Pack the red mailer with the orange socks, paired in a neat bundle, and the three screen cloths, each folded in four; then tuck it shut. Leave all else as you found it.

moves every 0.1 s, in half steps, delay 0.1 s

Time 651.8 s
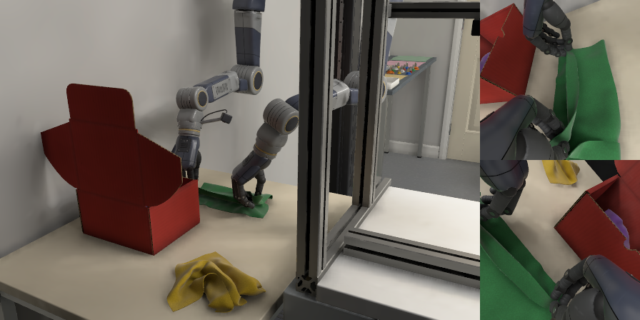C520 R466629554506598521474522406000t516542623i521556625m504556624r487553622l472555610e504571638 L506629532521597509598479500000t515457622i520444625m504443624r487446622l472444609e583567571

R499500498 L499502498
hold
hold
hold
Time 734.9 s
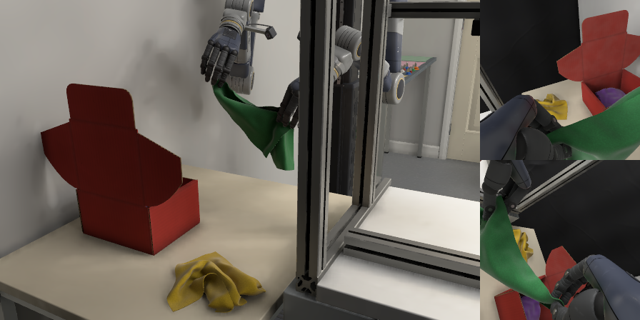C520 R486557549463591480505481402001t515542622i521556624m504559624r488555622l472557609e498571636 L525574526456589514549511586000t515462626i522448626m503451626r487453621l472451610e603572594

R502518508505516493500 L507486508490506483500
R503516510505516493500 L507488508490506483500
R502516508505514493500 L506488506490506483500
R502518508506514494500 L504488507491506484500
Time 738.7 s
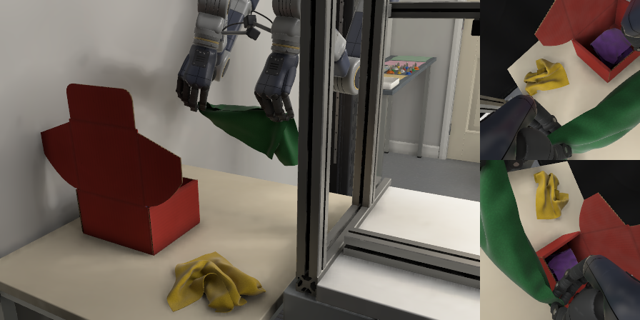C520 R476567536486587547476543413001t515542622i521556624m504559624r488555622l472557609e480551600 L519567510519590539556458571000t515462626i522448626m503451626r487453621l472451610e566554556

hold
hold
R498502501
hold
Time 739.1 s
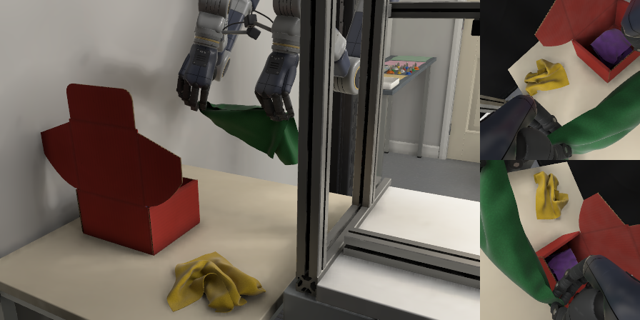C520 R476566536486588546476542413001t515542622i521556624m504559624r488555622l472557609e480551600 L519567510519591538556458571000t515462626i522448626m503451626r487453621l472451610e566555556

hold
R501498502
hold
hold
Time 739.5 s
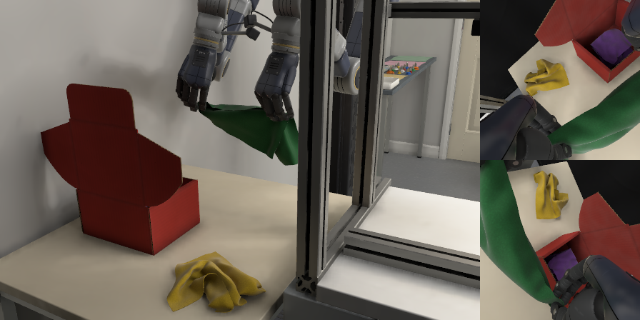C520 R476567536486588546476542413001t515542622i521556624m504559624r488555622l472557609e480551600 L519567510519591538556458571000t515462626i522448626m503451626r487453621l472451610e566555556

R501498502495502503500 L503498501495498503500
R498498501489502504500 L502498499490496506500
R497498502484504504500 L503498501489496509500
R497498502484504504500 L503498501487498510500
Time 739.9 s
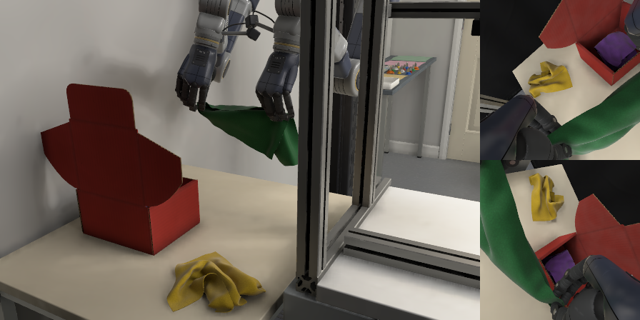C520 R476567536485590541474537411001t515542622i521556624m504559624r488555622l472557609e480552601 L519567510515593534556463574000t515462626i522448626m503451626r487453621l472451610e567556557

R499498503487504505500 L503498501487498510500
R498498501487504505500 L502498499489498509500
R497500499485504506500 L502498499489496509500
R497498502485504506500 L502498499487496510500
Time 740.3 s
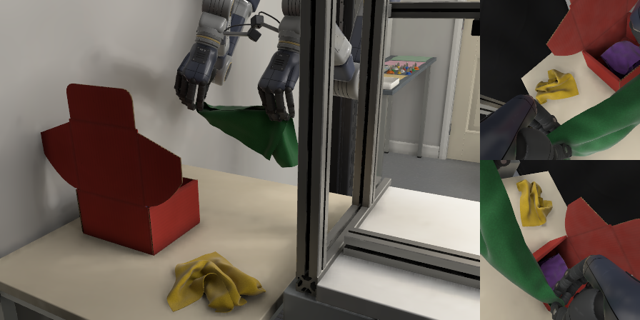C520 R475567535483593532470526408001t515542622i521556624m504559624r488555622l472557609e481555605 L519567509508596526557474578000t515462626i522448626m503451626r487453621l472451610e570559560

R497498504486504503500 L502498499487496510500
R497498502484504504500 L503500501487498510500
R498500501485502506500 L503500501487498510500
R498498501487502505500 L503498501489496509500
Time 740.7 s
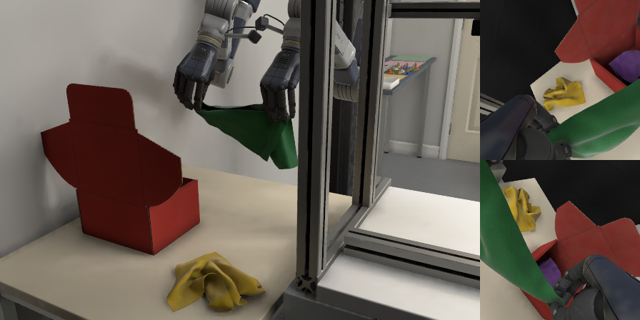C520 R474567535480596521467514407001t515542622i521556624m504559624r488555622l472557609e482558610 L519567508501599516556486581000t515462626i522448626m503451626r487453621l472451610e573562564

R500498500492502502500 L503498501493498504500
hold
R501500502
hold
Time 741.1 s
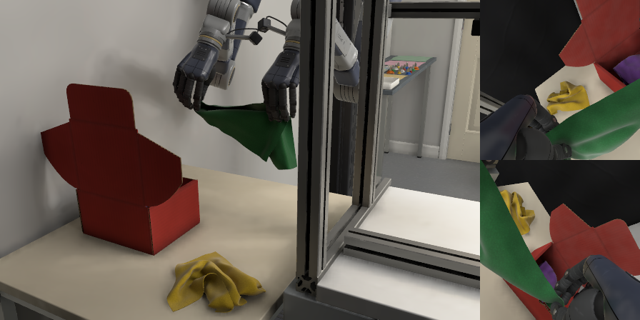C520 R473567534479596517466509406001t515542622i521556624m504559624r488555622l472557609e483560612 L519567508498599512556491583000t515462626i522448626m503451626r487453621l472451610e575564566

hold
hold
hold
hold
hold
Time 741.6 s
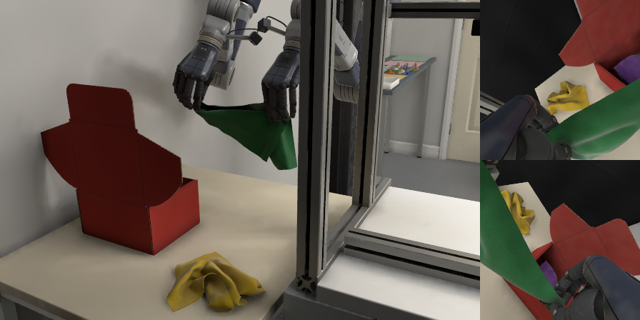C520 R473567535479596517466509406001t515542622i521556624m504559624r488555622l472557609e483560612 L519567508498599512556491583000t515462626i522448626m503451626r487453621l472451610e575564566

hold
hold
R504516507499500498500 L503516505
R506532510498500497500 L506532510
R509538511498502497500 L508540514
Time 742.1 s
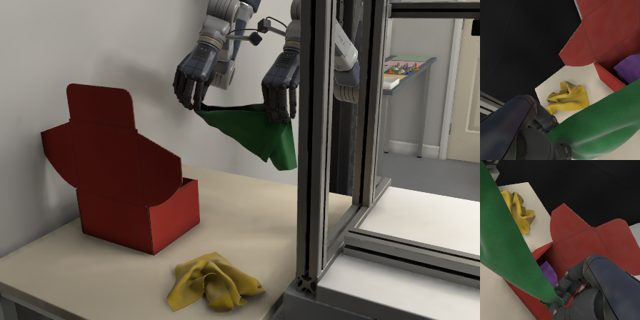C520 R474568535480596517466509406001t515542622i521556624m504559624r488555622l472557609e484561613 L519568508498599512556491583000t515462626i522448626m503451626r487453621l472451610e576564567

R509536511498502497500 L506538515
R509532516497500499500 L508530514498500501500
R510524517496500500500 L509522516497500502500
R512520516496500500500 L510520517496500505500
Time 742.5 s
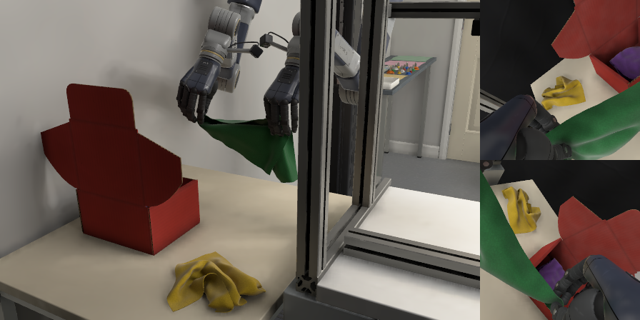C520 R475576537482597516465509407001t515542622i521556624m504559624r488555622l472557609e487565619 L520576511498599512556491583000t515462626i522448626m503451626r487453621l472451610e581567572

R510520517497500502500 L511520519496500505500
R511520519495500503500 L513520518497500502500
R511520519495500503500 L513522518497500502500
R514524524495500503500 L514526524495500503500
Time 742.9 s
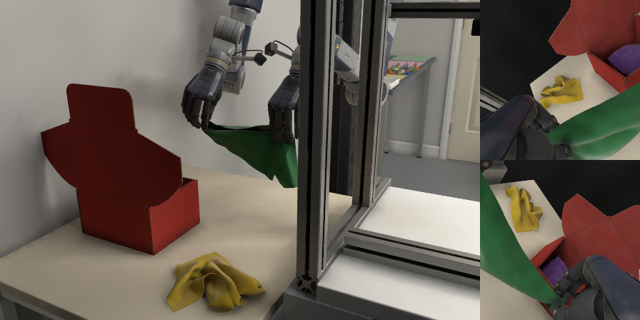C520 R477581541481597512465505406001t515542622i521556624m504559624r488555622l472557609e492568626 L522581514495599509556495583000t515462626i522448626m503451626r487453621l472451610e586570578

R517530530495500503500 L518530531495500503500
R520532532494500501500 L521530534495500503500
R521532534494500501500 L520530532496500505500
R519532533495500503500 L519532533496500505500
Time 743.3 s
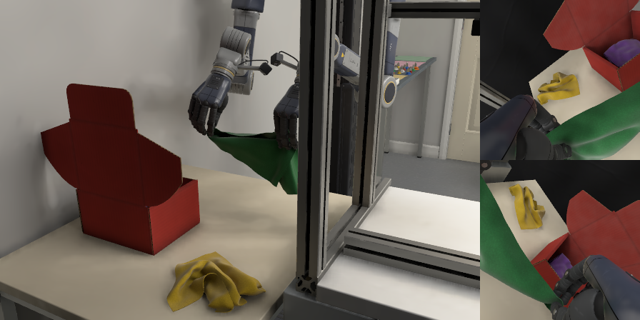C520 R481587546480598508465501406001t515542622i521556624m504559624r488555622l472557609e499571636 L525587520493600505556500583000t515462626i522448626m503451626r487453621l472451610e595572586

R518532531495500503500 L519532533495500503500
R518532531495500503500 L518532531493500504500
R519532533495500503500 L519532530493500504500
R519532533492500502500 L520532532495500503500
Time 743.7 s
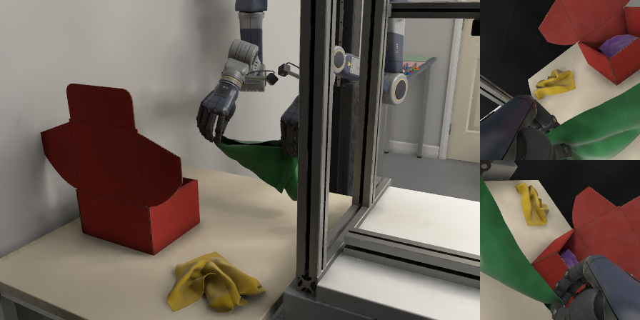C520 R484594553478597504465496406001t515542622i521556624m504559624r488555622l472557609e510572648 L529594526490600501556505583000t515462626i522448626m503451626r487453621l472451610e605572595

R519532533492500502500 L519532533496500505500
R519532533495500503500 L519532533496500505500
R519530533495500503500e552480544 L519532533495500503500
R518530531494500501500 L518530531495500503500
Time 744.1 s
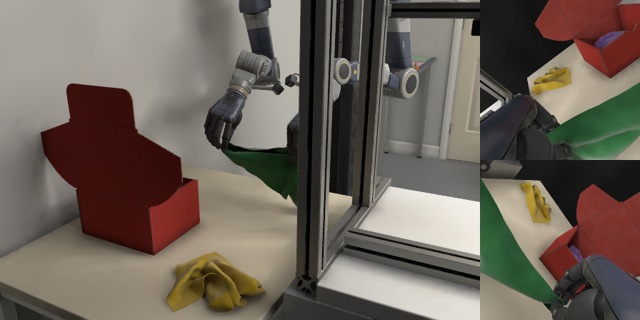C520 R488601559476597499465491407001t515542622i521556624m504559624r488555622l472557609e522569660 L533602533487599497556509583000t515462626i522448626m503451626r487453621l472451610e615569603

R519530530494500501500 L519530530493500504500
R519532533495500503500t501501500 L520530532493500504500
R519532533493500504500 L519532533495500503500
R518530531492500502500 L519532530495500503500
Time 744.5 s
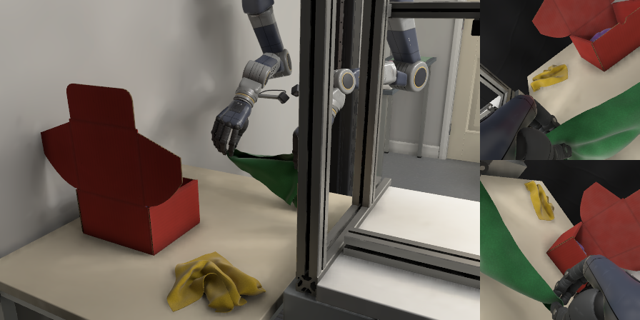C520 R492608566475597495466486407001t515542622i521556624m504559624r488555622l472557609e531564669 L537608539485599493555515582000t515462626i522448626m503451626r487453621l472451610e624565609

R518530531494500501500 L518530531496500505500
R518532531495500503500 L518530531496500505500
R517530530495500503500 L517530530495500503500
R511518519 L511518519
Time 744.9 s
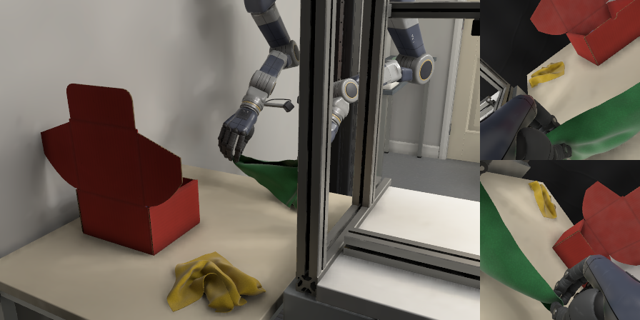C520 R496615572473596490466481408001t515542622i521556624m504559624r488555622l472557609e539558676 L541615546482598489555519581000t515462626i522448626m503451626r487453621l472451610e629561616

hold
hold
hold
hold
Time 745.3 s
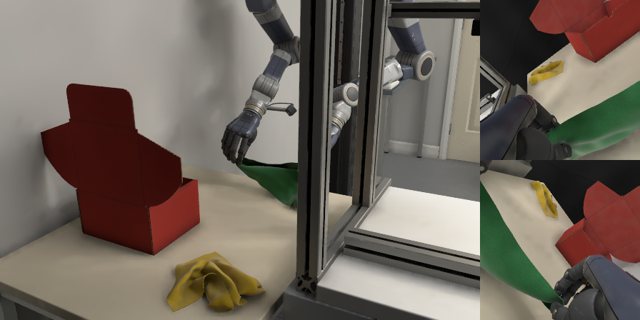C520 R497617575472595489466480408001t515542622i521556624m504559624r488555622l472557609e541555677 L542618548481597488555521581000t515462626i522448626m503451626r487453621l472451610e630559619

hold
R500498500
hold
hold
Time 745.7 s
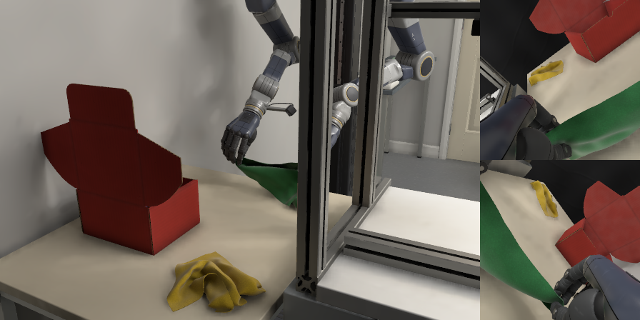C520 R497617575472595489466480408001t515542622i521556624m504559624r488555622l472557609e541556677 L542618548481598488555521581000t515462626i522448626m503451626r487453621l472451610e630559618

hold
R500486496501496502500 L496496497503498505500
R498472492500494504500 L494490494505498509500
R497464490501492506500 L492486491506498510500
R496462489503490505500 L492486491507498512500
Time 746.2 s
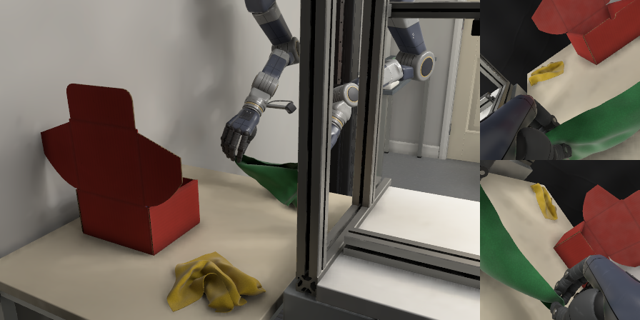C520 R497614573471595489469479407001t515542622i521556624m504559624r488555622l472557609e540556677 L541617547478597490553521582000t515462626i522448626m503451626r487453621l472451610e630560618

R495458487503490505500 L491486489509498511500
R495454487503490505500 L491484489510498513500
R497452486502488508500 L489482488510498513500
R496450484502488508500 L489482488509496516500
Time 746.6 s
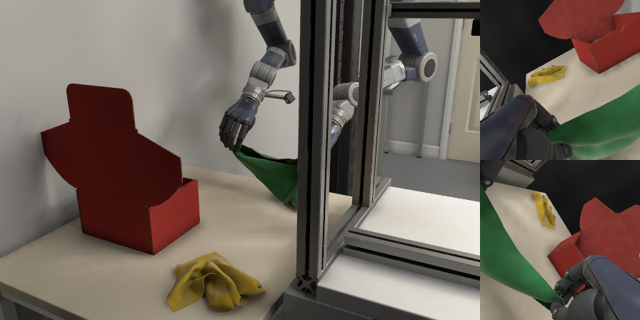C520 R496605571468594489476480405001t515542622i521556624m504559624r488555622l472557609e534558678 L539613545470595495550520584000t515462626i522448626m503451626r487453621l472451610e631560615

R496448484504488507500 L489482488509496516500
R495446482505488509500 L489482488512496516500
R496446481503486510500 L486480487512496516500
R495446480503486510500 L485480486512496516500
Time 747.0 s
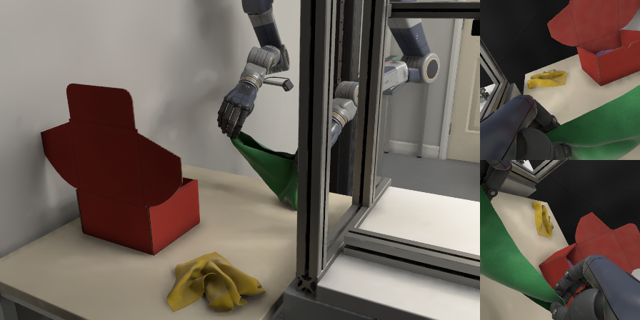C520 R494594567463592488487482403001t515542622i521556624m504559624r488555622l472557609e528562674 L536609543459591502546519587000t515462626i522448626m503451626r487453621l472451610e632561611

R497446479503486510500 L483482487513496518500
R497446479503484510500 L484484488513498518500
R497446479505484509500 L483484487513496518500
R499446478505484509500 L481484487514496520500e501504477
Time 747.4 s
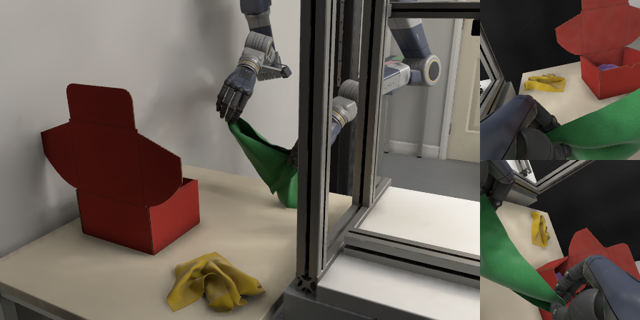C520 R493582562458589485499483401001t515542622i521556624m504559624r488555622l472557609e522567667 L532605540447584509541517590000t515462626i522448626m503451626r487453621l472451610e632563607

R501448477503484510500 L480484488512496521500e501504477
R501450477503484510500 L480486488512496521500
R501452477503484510500 L480488488514496520500
R501454477504484511500 L478488489514496520500
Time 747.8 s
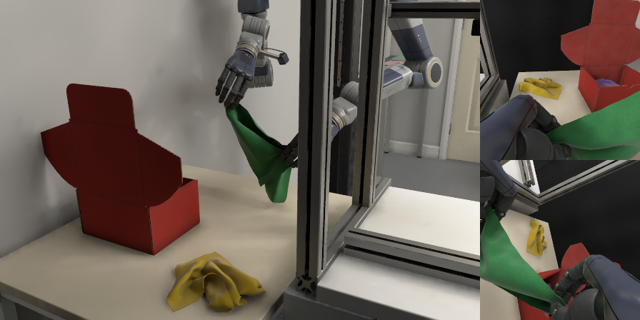C520 R493571556453587483512487402001t515542622i521556624m504559624r488555622l472557609e514571655 L527602537434574515536514592000t515462626i522448626m503451626r487453621l472451610e631564603

R502458476504486511500 L476488490514496520500
R502460476503484510500 L476490490514496520500
R502462476503484510500 L476494490514494520500
R502464476503484510500 L476494490514494520500
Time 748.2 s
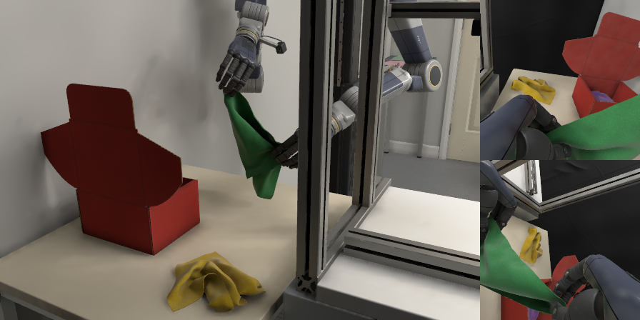C520 R493561550449583479525491404001t515542622i521556624m504559624r488555622l472557609e505572641 L521599534424561520532509594000t515462626i522448626m503451626r487453621l472451610e629565598

R504468475505484509500 L476494490513496518500
R504470475505484509500 L475496493513496518500
R505474476503486510500 L475496493514496520500
R505476476503486510500 L475498493511496519500
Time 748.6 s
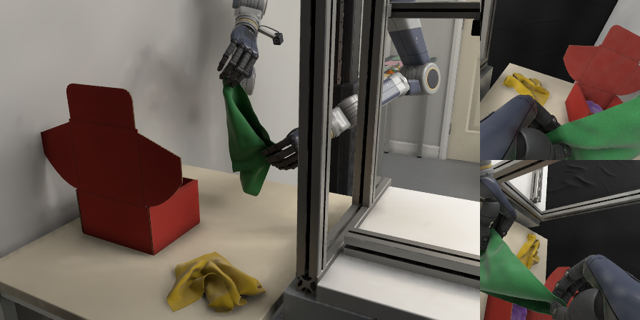C520 R494554544445580475537497407001t515542622i521556624m504559624r488555622l472557609e498570629 L515598532415547523528503596000t515462626i522448626m503451626r487453621l472451610e626567595

R505478476503484510500 L474498494509500516500
R504480479503486510500 L473498492507506512500e463512496
R504484479502486508500 L475496493504508511500
R506486478502486508500 L476496495504508511500
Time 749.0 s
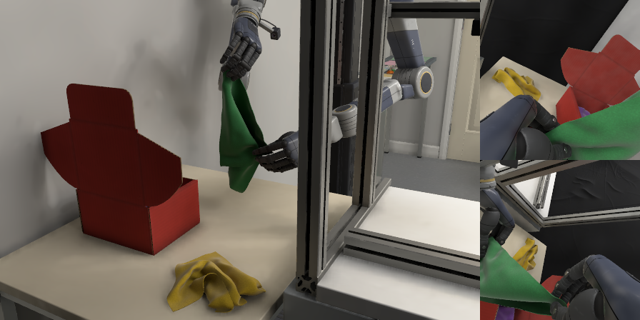C520 R495549539442577472547503412001t515542622i521556624m504559624r488555622l472557609e494567620 L510597530410535526528499596000t515462626i522448626m503451626r487453621l472451610e620569593

R504486479502488508500 L477498492504508511500
R505488481502488508500 L478498494503508510500
R505490484502488508500 L479498496502506508500
R505490484502488508500 L479498496502506508500
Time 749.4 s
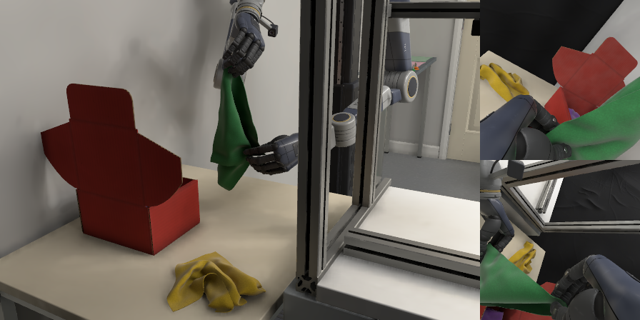C520 R496547533441574467555507417001t515542622i521556624m504559624r488555622l472557609e491564614 L504596529409527533534499594000t515462626i522448626m503451626r487453621l472451610e610571594

R506492485503490505500 L481498495502506508500
R506492485503492505500 L482498496502506508500
R504494486501492506500 L485498497504506507500
R505494488500492504500 L486498499503504505500
